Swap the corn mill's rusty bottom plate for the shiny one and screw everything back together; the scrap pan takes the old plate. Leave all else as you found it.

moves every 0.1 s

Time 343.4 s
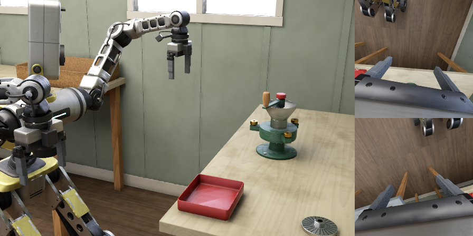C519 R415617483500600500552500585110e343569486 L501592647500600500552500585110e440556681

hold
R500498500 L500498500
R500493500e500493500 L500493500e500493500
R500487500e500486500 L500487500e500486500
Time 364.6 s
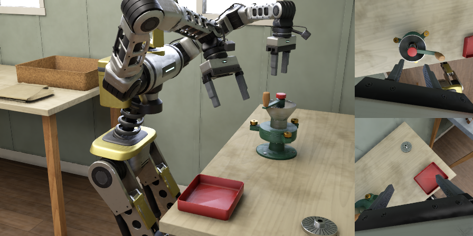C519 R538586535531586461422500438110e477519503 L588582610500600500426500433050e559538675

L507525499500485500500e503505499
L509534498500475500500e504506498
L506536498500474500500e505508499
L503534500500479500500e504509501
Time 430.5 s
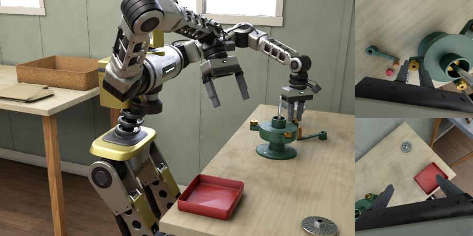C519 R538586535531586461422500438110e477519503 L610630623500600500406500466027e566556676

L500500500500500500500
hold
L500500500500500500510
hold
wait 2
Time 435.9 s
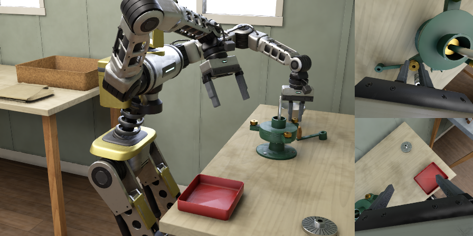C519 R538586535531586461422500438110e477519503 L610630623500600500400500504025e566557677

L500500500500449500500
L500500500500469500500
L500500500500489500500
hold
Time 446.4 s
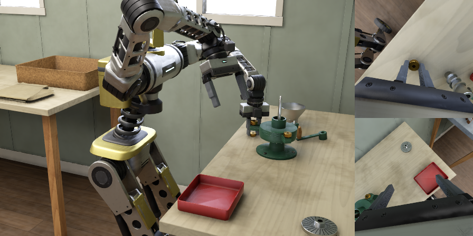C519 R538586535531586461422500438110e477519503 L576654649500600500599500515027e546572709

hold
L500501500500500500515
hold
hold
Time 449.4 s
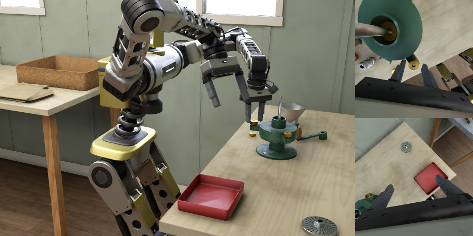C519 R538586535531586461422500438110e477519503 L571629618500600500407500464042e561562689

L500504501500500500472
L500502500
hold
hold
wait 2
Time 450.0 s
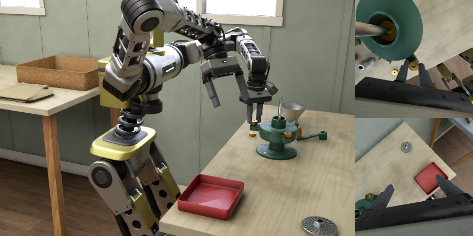C519 R538586535531586461422500438110e477519503 L571630618500600500407500464027e561562689

L500500500500476500500
L500500500500453500500e500498499
L500500500500446500500
L500500500500445500500
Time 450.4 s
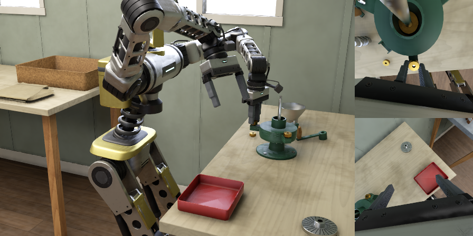C519 R538586535531586461422500438110e477519503 L571630618500600500440500420027e561562689

L500500500500445500500e499496501
L500500500500445500500
L500500500500445500500
L500500500500445500500
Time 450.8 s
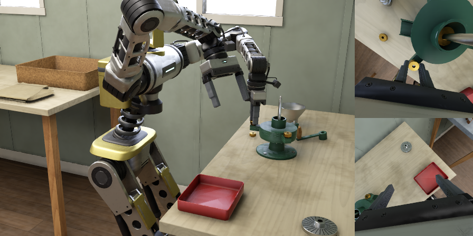C519 R538586535531586461422500438110e477519503 L571630618500600500519500402027e561561689

L500500500500445500500e500497498
L500500500500445500500
L500500500500446500500
L500500500500446500500e499495499
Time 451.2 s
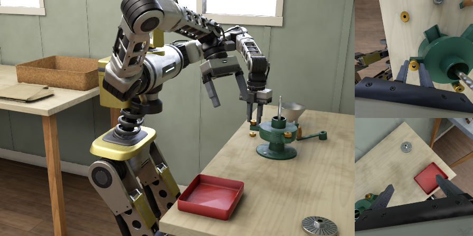C519 R538586535531586461422500438110e477519503 L571630618500600500586500448027e561561689

L500500500500445500500
L500500500500445500500
L500500500500445500500
L500500500500445500500e500497499
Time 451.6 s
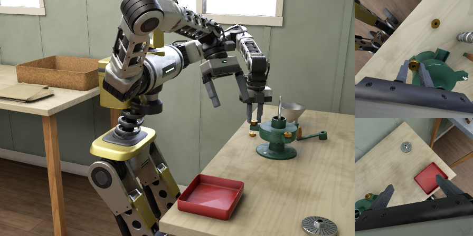C519 R538586535531586461422500438110e477520503 L571630618500600500596500529027e561560688

L500500500500445500500
L500500500500445500500
L500500500500445500500e500496498
L500500500500446500500
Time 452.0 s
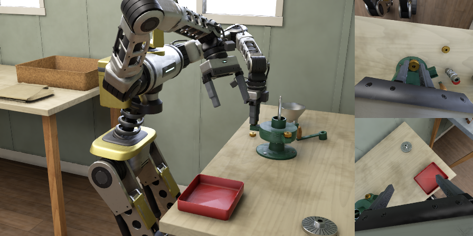C519 R538586535531586461422500438110e477519503 L571630618500600500542500591027e561558688

L500500500500446500500
L500500500500445500500e500498498
L500500500500445500500
L500500500500445500500e499495500
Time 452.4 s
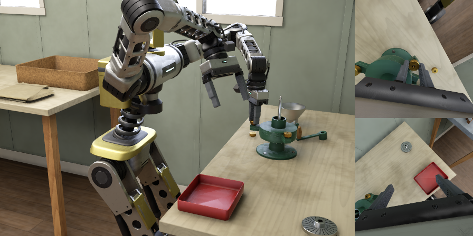C519 R538586535531586461422500438110e477519503 L571630618500600500461500592027e561557688

L500500500500445500500
L500500500500449500500
L500500500500468500500
hold
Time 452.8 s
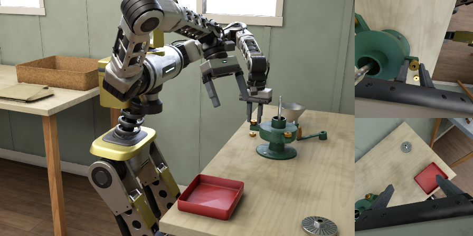C519 R538586535531586461422500438110e477519503 L571630618500600500413500549027e561556687

hold
hold
L500500500500500500510
L500500500500500500509
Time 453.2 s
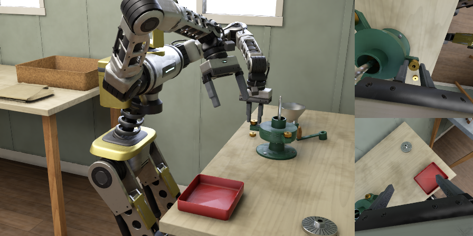C519 R538586535531586461422500438110e477519503 L571630618500600500411500545037e561556687

hold
hold
L500500500500512500500e500498499
L500500500500535500500
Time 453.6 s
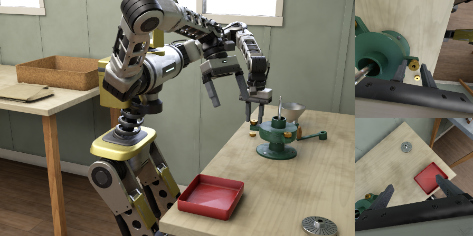C519 R538586535531586461422500438110e477519503 L571630618500600500414500552036e561556687

L500500500500550500500
L500501500500554501500e500502501
L500500500500555501500
L500499500500555500500
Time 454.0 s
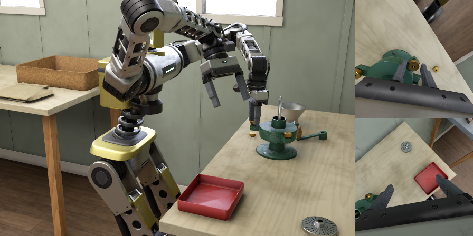C519 R538586535531586461422500438110e477520503 L571630618500600500477500597036e561557688

L500500500500554500500e500501502
L500500500500555500500
L500500499500555500500
L500500500500555500500e500501501
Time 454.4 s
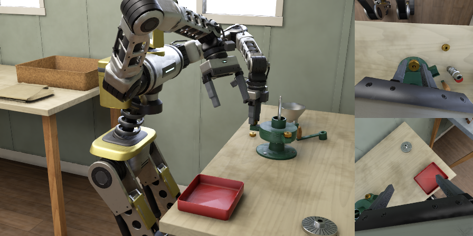C519 R538586535531586461422500438110e477520503 L571630618500600500565500576036e561559688

L500500500500555500500
L500500500500554500500
L500501500500554500500e500501502
L500500500500555500500
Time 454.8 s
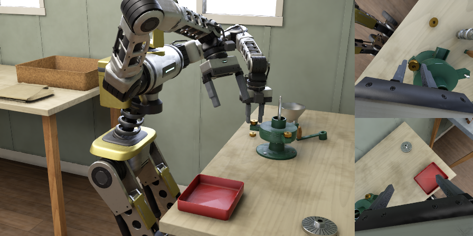C519 R538586535531586461422500438110e477519503 L571630618500600500600500503036e561559688

L500500500500555500500
L500500500500555500500
L500500500500555500500e500500500
L500500500500554500500
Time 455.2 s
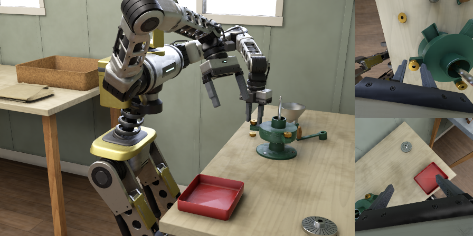C519 R538586535531586461422500438110e477519503 L571630618500600500569500427036e561560688

L500500500500554500500
L500500500500555500500e500501501
L500500500500543500500
L500500500500520500500
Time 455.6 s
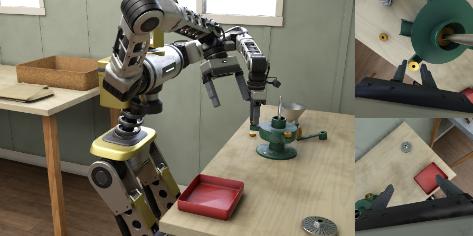C519 R538586535531586461422500438110e477519503 L571630618500600500506500400036e561561688

hold
hold
L500500500500500500478
hold
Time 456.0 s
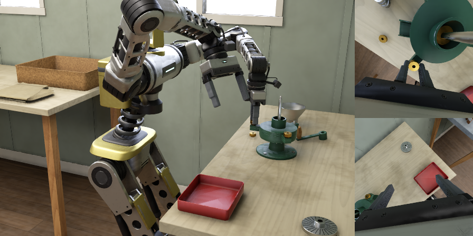C519 R538586535531586461422500438110e477519503 L571630618500600500505500400026e561561689

hold
hold
L500500500500487500500
L500500500500465500500
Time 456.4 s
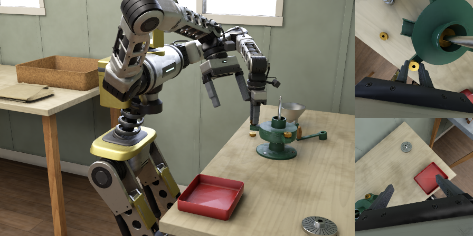C519 R538586535531586461422500438110e477519503 L571630618500600500513500401025e561561689

L500500500500450500500e500498499
L500500500500446500500
L500500500500445500500e499495500
L500500500500445500500
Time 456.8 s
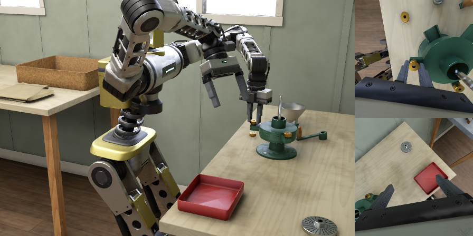C519 R538586535531586461422500438110e477519503 L571630618500600500586500449025e561560688

L500500500500446500500
L500500500500446500500
L500500500500445500500e500496498
L500500500500445500500
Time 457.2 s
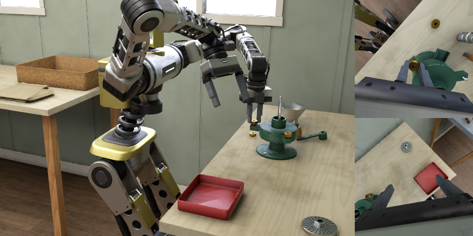C519 R538586535532586461422500438110e477519503 L571630618500600500596500529025e561559688

L500500500500445500500
L500500500500445500500e500498498
L500500500500445500500
L500500500500445500500e500497498
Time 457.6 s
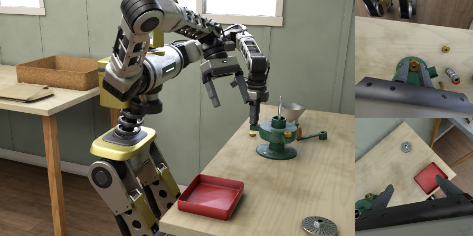C519 R538586535531586461422500438110e477519503 L571630618500600500542500591025e561558688

L500500500500445500500
L500500500500445500500e500497498
L500500500500445500500
L500500500500446500500e499495500
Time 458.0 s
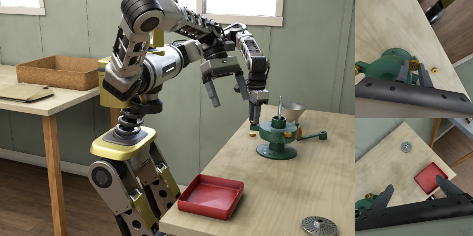C519 R538586535531586461422500438110e477519503 L571630618500600500461500592025e561557688

L500500500500446500500
L500500500500445500500
L500500500500457500500
L500500500500480500500
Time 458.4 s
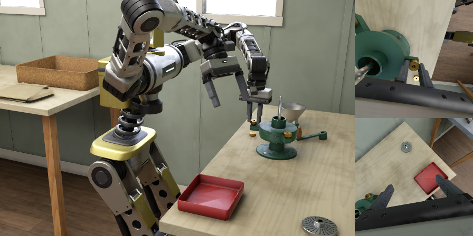C519 R538586535531586461422500438110e477519503 L571630618500600500411500546025e561556687

L500500500500495500500
hold
hold
L500500500500500500511
hold
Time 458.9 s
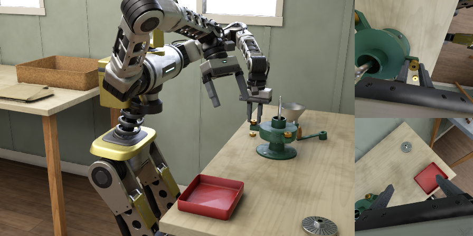C519 R538586535531586461422500438110e477519503 L571630618500600500411500545034e561556687

hold
hold
L500500500500513500500e500498498
L500500500500535500500
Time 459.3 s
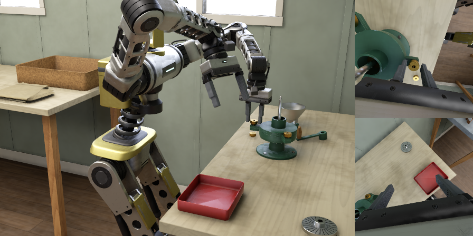C519 R538586535531586461422500438110e477519503 L571630618500600500415500552036e561556687

L500500500500550500500
L500500500500554500500e500502501
L500500500500554500500
L500499500500555500500
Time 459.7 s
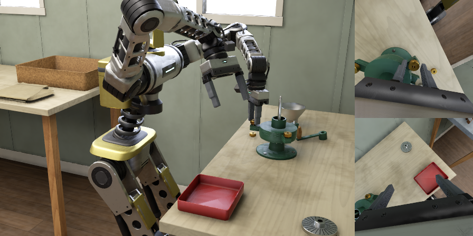C519 R538586535531586461422500438110e477520503 L571630618500600500477500597036e561557688

L500500500500555500500e500501501
L500500500500555500500
L500500500500555500500
L500500500500554500500e500502501
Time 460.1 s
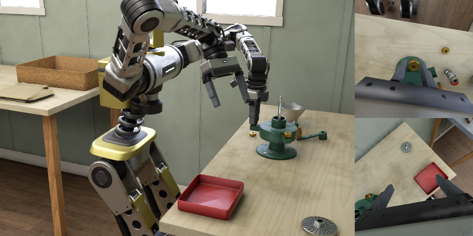C519 R538586535531586461422500438110e477519503 L571630618500600500557500582036e561559688

L500500500500554500500
L500500500500555500500
L500500500500555500500e501502498
L500500500500555500500
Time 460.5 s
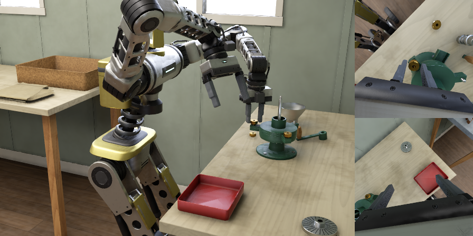C519 R538586535532586461422500438110e477519503 L571630618500600500599500513036e561560688

L500500500500555500500
L500501500500554500500e500500500
L501500500500554499500
L500499500500555499500
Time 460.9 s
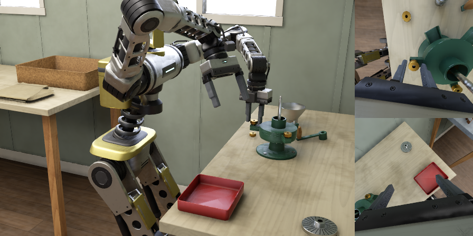C519 R538586535531586461422500438110e477520503 L571630618500600500576500435036e561560688

L500500500500555500500e500500501
L500500500500555500500
L500500500500542500500
L500500500500520500500
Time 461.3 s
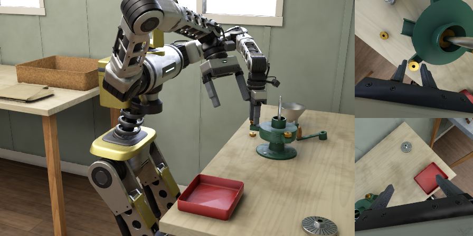C519 R538586535531586461422500438110e477519503 L571630618500600500510500400036e561561689

hold
L500500500
L500500500500500500478
hold
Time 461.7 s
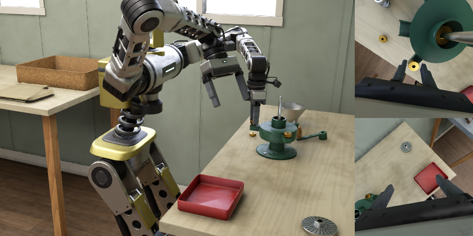C519 R538586535531586461422500438110e477519503 L571630618500600500505500400027e561561689

hold
hold
L500500500500487500500
L500500500500465500500
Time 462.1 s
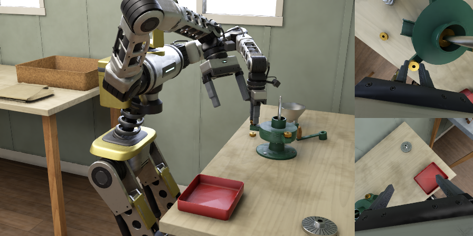C519 R538586535531586461422500438110e477519503 L571630618500600500520500402027e561561689

L500500500500450500500e500497499
L500500500500446500500
L500500500500445500500
L500500500500445500500e500498498
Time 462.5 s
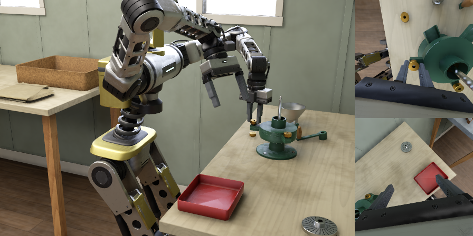C519 R538586535531586461422500438110e477519503 L571630618500600500586500449027e561561689

L500500500500445500500
L500500500500445500500e500497498
L500500500500445500500
L500500500500445500500e500497498
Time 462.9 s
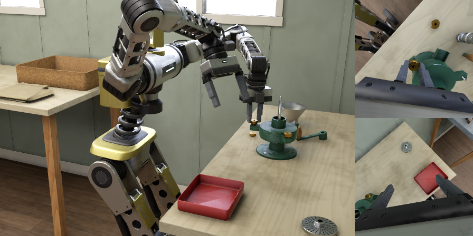C519 R538586535531586461422500438110e477519503 L571629618500600500596500530027e561559688

L500500500500446500500
L500500500500446500500e499495500
L500500500500445500500
L500500500500445500500
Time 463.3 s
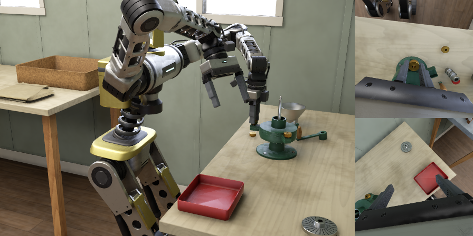C519 R538586535531586461422500438110e477519503 L571629618500600500542500591027e561558688

L500500500500445500500
L500500500500445500500e500497498
L500500500500445500500
L500500500500445500500e499495499
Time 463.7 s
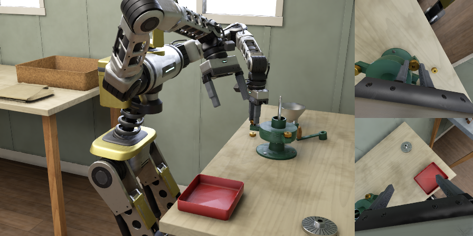C519 R538586535531586461422500438110e477519503 L571629618500600500461500592027e561557688

L500500500500445500500
L500500500500445500500
L500500500500458500500
L500500500500480500500
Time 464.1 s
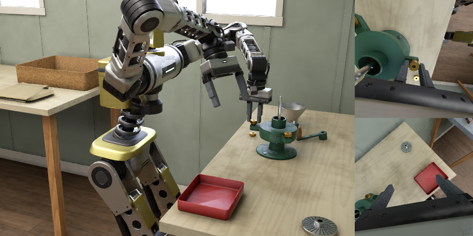C519 R538586535531586461422500438110e477520503 L571629618500600500411500546027e561556688

hold
hold
L500500500500500500510
hold
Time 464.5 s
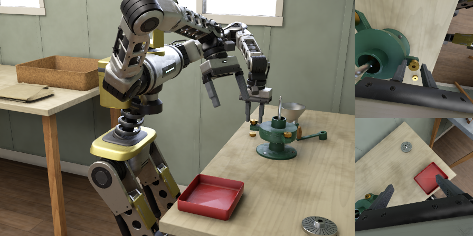C519 R538586535531586461422500438110e477520503 L571629618500600500411500545037e561556688

hold
hold
L500500500500504500500e500497499
L500500500500523500500e500498499
L500500500500542500500
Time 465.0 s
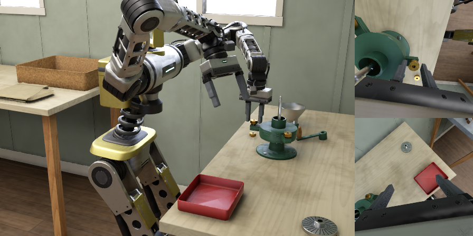C519 R538586535532586461422500438110e477519503 L571629618500600500418500558037e561556687

L500500500500551500500
L500500501500553500500e500502501
L500500500500553500500
L500500500500552500500
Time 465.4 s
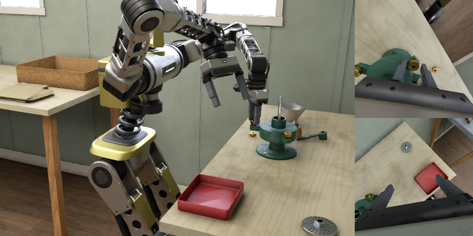C519 R538586535531586461422500438110e477519503 L571629618500600500484500599037e561557688

L500501500500552500500e500501501
L500500500500553500500
L500500499500553500500
L500500500500552500500
